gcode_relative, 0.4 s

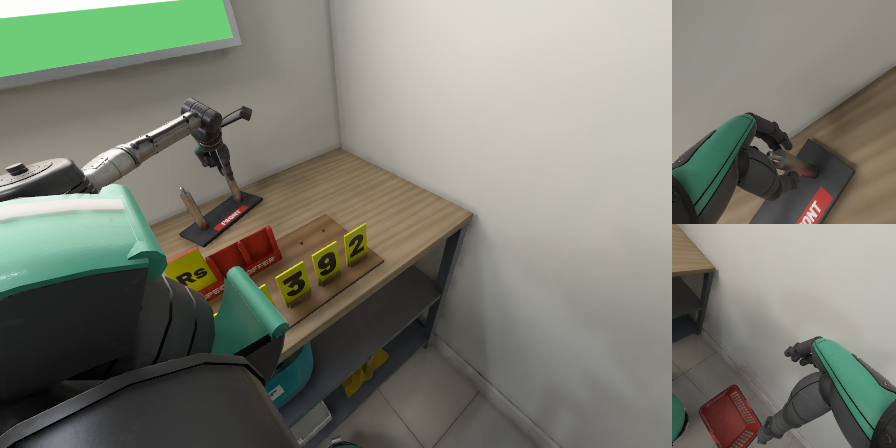R 249 -292 387, 0 0 -100, 99 17 0, 96, tips 15 -12 123, 21 106 124, 4 106 125, -13 107 122, -28 104 102. L 310 812 119, 1 0 -100, -12 -99 0, 29, tips 15 -25 124, 24 -69 126, 5 -68 125, -10 -41 59, -22 -40 54. Base. Head 48 36. Camera 115 65 479, 46 60 -65, 74 -67 -10

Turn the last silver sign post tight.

T2 G91 G1 X0.9 Y-1.8 Z-1.3 A-0.5 B-0.2 C38.3 S30.2
T2 M100 (index) 0.0 -1.2 0.0
T2 M100 (ring) 0.1 0.0 1.1
T2 M100 (little) 0.6 0.6 3.6
